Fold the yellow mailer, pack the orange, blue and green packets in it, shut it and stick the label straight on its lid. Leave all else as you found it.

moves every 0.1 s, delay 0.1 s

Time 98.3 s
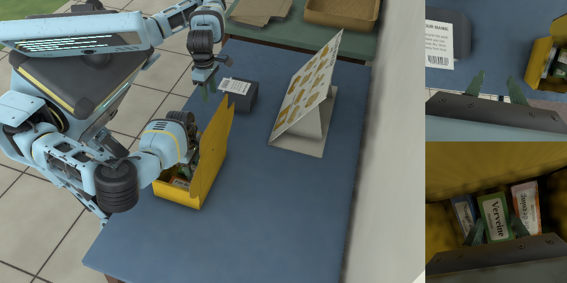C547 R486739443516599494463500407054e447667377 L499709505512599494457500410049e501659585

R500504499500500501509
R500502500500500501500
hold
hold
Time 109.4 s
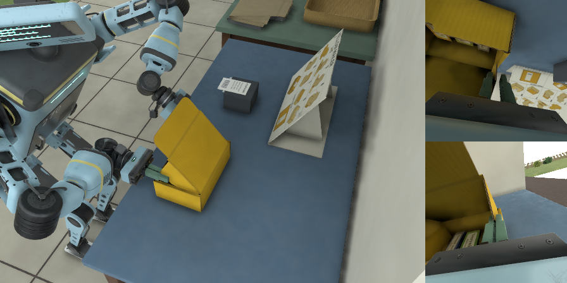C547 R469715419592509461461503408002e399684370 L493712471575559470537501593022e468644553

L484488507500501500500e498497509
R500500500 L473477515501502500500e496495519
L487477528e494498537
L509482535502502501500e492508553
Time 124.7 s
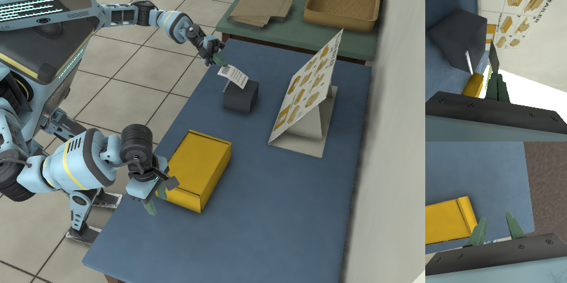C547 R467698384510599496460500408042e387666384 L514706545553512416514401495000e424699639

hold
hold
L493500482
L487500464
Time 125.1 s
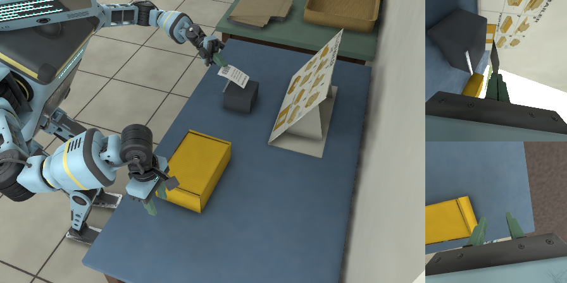C547 R467698384510599496460500408042e387666384 L514706545553512416514401495000e425698639

L486500461500501500500
L488500469
L490500474
L491500476500501500500
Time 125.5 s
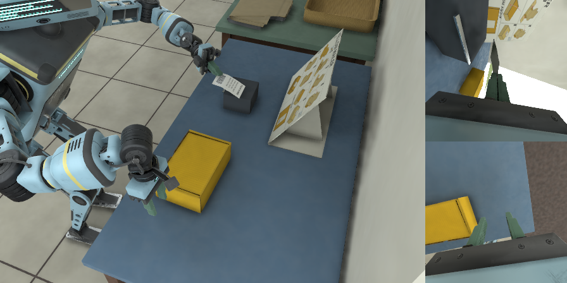C547 R467698384510599496460500408042e387666384 L508706529553512416514401495000e433687635

L488501470
L485502460
L484501454501501500500
L482503451
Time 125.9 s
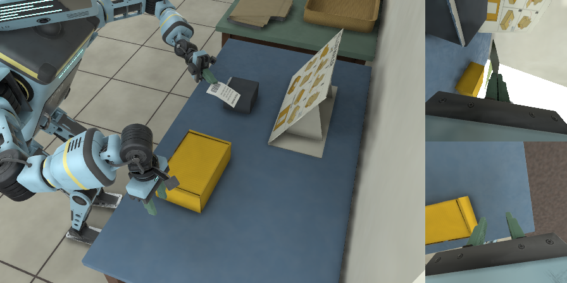C547 R466698384510599496460500408042e387666384 L502706514552511415514401495000e443675624

L481502450
L481502450500501500500
L481502449
L481501449500501500500
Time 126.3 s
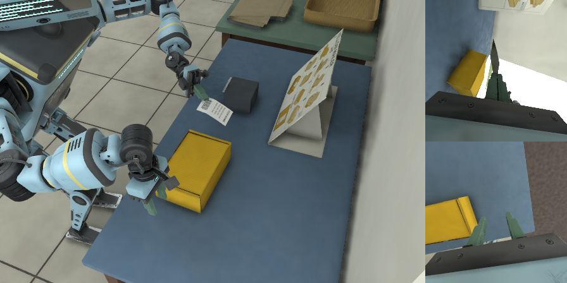C547 R467698384510599496460500408042e387666384 L494707491550512414514401495000e453670605

R505501508 L481501449
R515502526e514496509 L481501450500501500500
R523504540 L481501450
R525504544 L481501450500501500500
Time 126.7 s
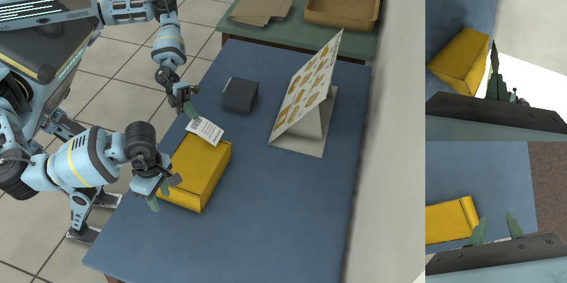C547 R471699392510599496460500408042e393665388 L486707469549512414513401494000e457668583

R524505543 L481501450
R524504543 L481500450
R524504543 L484500460
R525504543e527497528 L492500480
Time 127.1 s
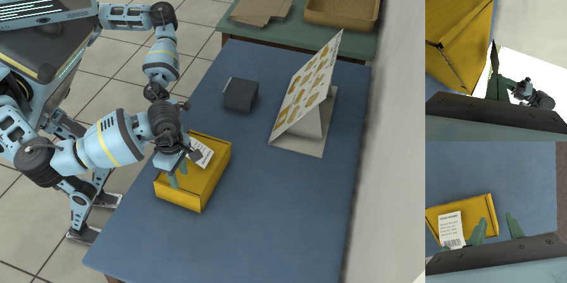C547 R481701411510599496460500408042e405666398 L478707446548512413513401494000e455669562

R525504544500500500500e527494531
R524504545
R519503535
R510501517
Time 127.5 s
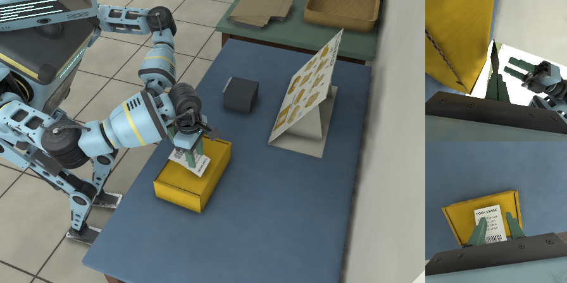C547 R492703430509599496460500408042e415664412 L477707444548512413513401494000e455669561

hold
hold
hold
hold
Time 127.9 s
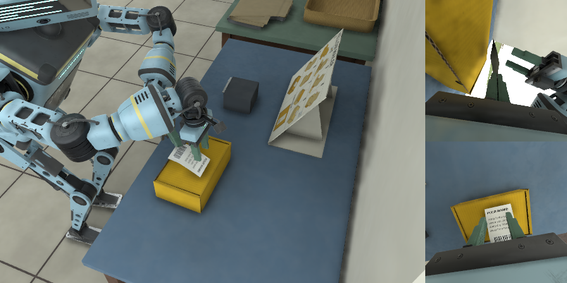C547 R493703432510599496460500409042e416664412 L477707444548512413513401494000e455669561

hold
L500500501
hold
hold
hold
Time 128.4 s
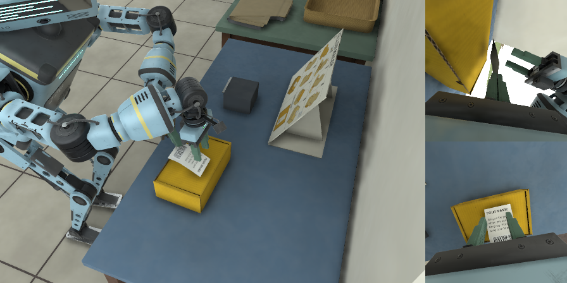C547 R493703432510599496460500409042e416664412 L477707444548512413513401494000e455669562

R500510500 L501508501
R499520501 L502517502500501500500
R499525501 L502520502
R500523501 L501519502500501500500
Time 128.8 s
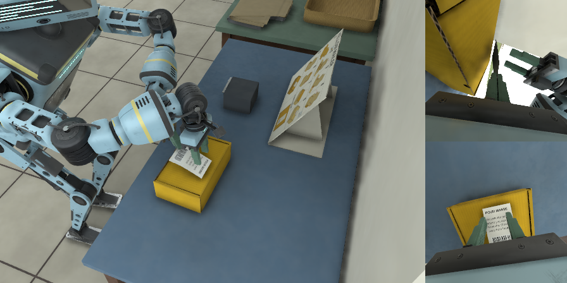C547 R493710433510599496460500408042e415668411 L478713445547512413513401494000e455674562

R499523501 L501514502
R499523502 L501508501
R500522501 L500504500
R500518500
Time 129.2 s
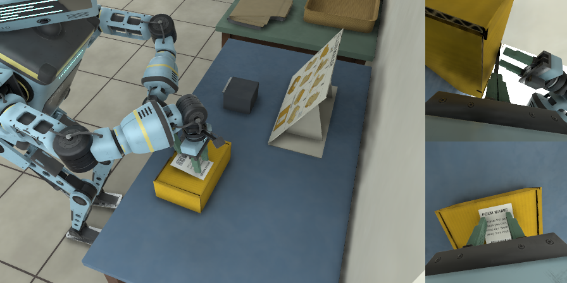C547 R493720433510599496460500408042e415674410 L478717445547512413513401494000e455677562

R500510500500501500500
L500499500500500500514
hold
L500497500
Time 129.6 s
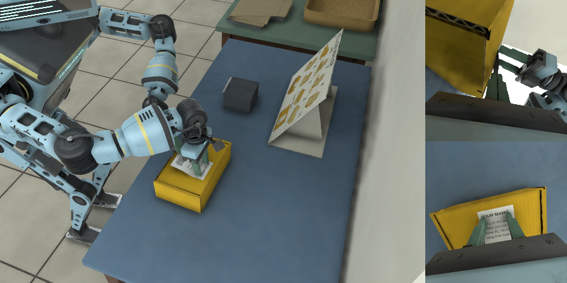C547 R493722433510599495459500409042e415674410 L478717445547512413513401494014e455677562

L500496500
L500497500
L501499500
L500500501
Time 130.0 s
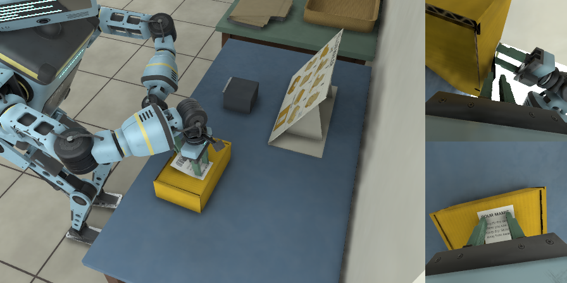C547 R493722433510599495459500409042e415674410 L478716445547512413513401494014e455676562

L497500506
L493500513
L490499520
R500504500 L490497524500499501500
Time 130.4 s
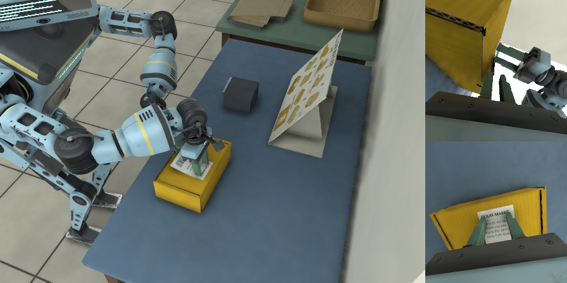C547 R493722433510599495459500409042e415674410 L475716451547512413513401494014e456675567

R497498501e498495497 L496492526500493502500
R493492503 L503486527501486503500
R484491507 L506484527501483504500
R477497510 L506483528501482505500
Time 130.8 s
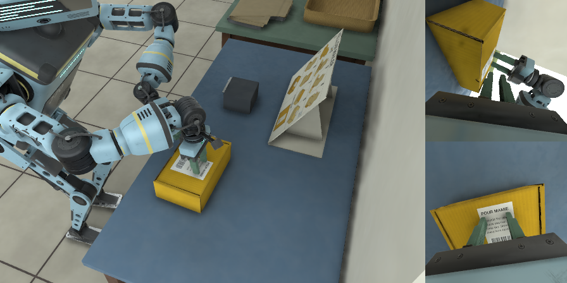C547 R489719435510599496459500409042e413673407 L475710463561515422519402496014e457669573

R482508508 L507483528501482505500
R492514504 L507483527501482505500
R498511501 L507484528500482505500
R499504500 L507484526500483504500
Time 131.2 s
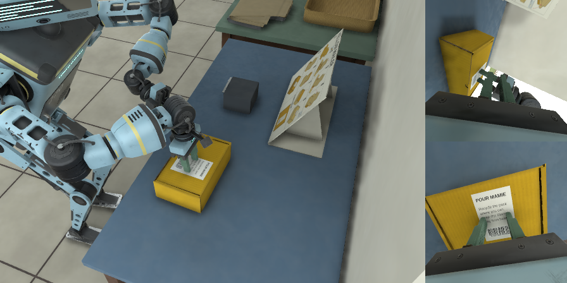C547 R484722437510599495459500409042e411675404 L477703475578521441526404501014e456662576

R496498501 L505491516501489502500
R492491503
R485490507
R478497511
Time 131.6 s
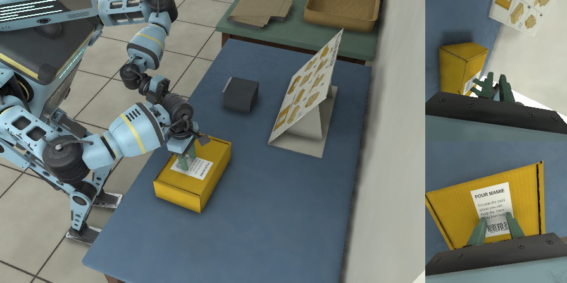C547 R481719439510599496459500409042e409674402 L478700479583522448528404503014e456661576

R482508508
R491514504e495504495
R498510501
R500502501 L500500500
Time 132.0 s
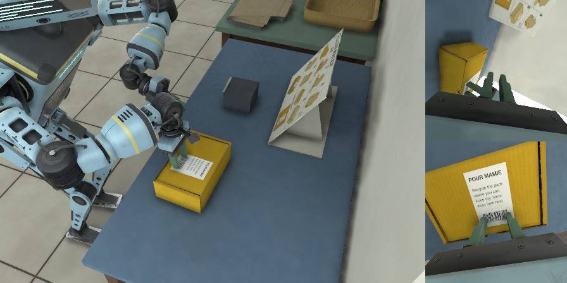C547 R476722441510599496459500409042e407675400 L478700479583522449528404503014e456661575

R500487501
R499468501
R498453501
R496450502
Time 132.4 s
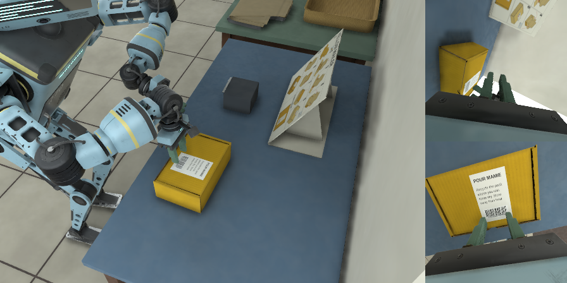C547 R475710441510599496459500409042e407670400 L478700479583522449528404503014e456661575

R495452502e500474503
R495459502e500473503
R496476501e498481502
Re500493501
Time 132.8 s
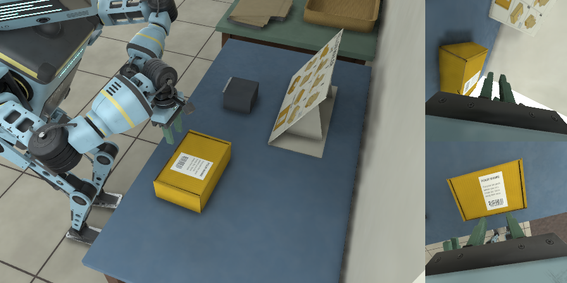C547 R473693442510599496459500409042e407660401 L478701479583522448528404503014e456661575

R500500500
hold
hold
hold
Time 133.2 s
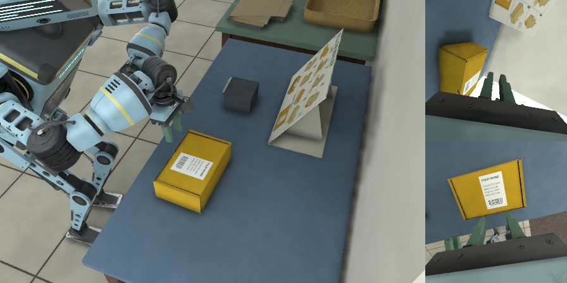C547 R473693442510599496459500409042e407660401 L478700479583522449528404503014e456661575

hold
hold
hold
hold
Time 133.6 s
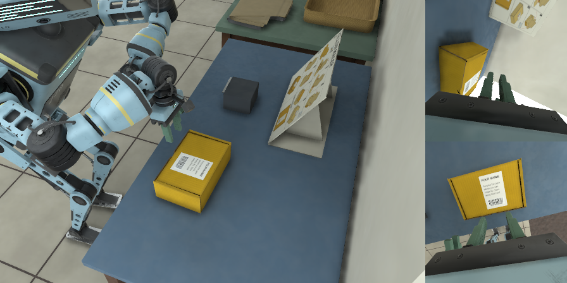C547 R473693442510599496459500409042e407660401 L478700479583522449528404503014e456661575

hold
hold
hold
hold
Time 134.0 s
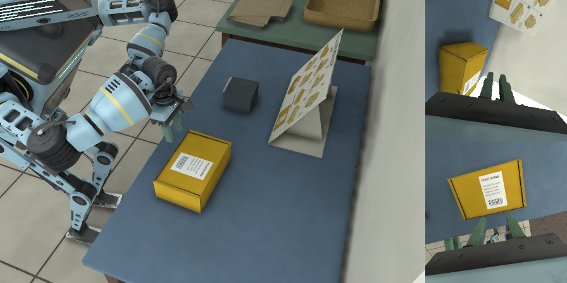C547 R473693442510599496459500409042e407660401 L478700479583522449528404503014e456661575

done
